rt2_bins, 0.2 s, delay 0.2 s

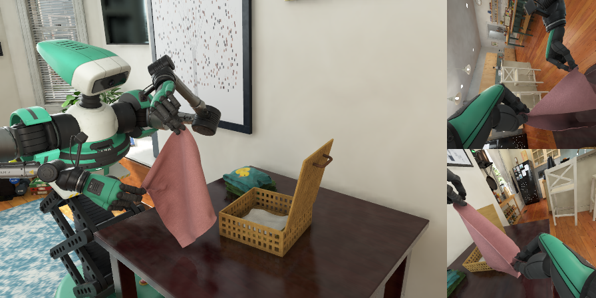R 521 -121 946, 8 84 -54, 100 -9 1, 0, tips 16 40 125, 24 51 126, 6 46 125, -11 43 56, -22 42 51. L 576 -12 1114, 66 14 -74, -30 95 -9, 0, tips 13 -40 125, 24 -49 125, 4 -48 125, -10 -43 56, -22 -42 51. Camera 1264 -603 1352, -63 71 -32, 75 66 -3

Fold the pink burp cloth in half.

0 128 128 128 128 128 128 253 128 128 128 128 128 128 128 128 128 128 128 128 128 128 128 128 128 128 128 128 128 255 128 128 128 128 128 128 128 128 128 128 128 128 128 128 128
